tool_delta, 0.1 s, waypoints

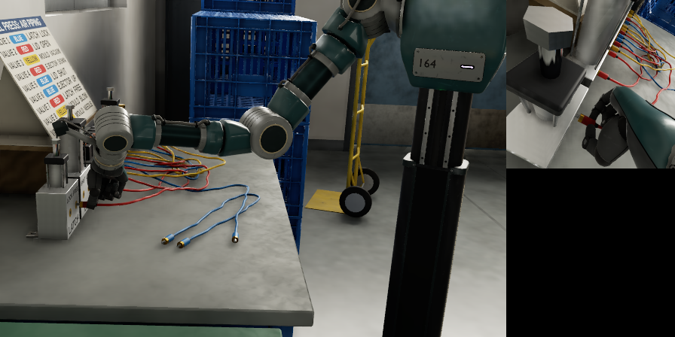R -324 452 1170, -24 96 -13, -8 11 99, 0, tips 17 37 105, 18 58 108, 6 45 63, -10 43 56, -22 41 51. Base. Camera 492, 1 28 96, 100 -5 0

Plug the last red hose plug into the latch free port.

R500499499500500500500t506526482i506474480m500500500r500500500l501500501 B500499500
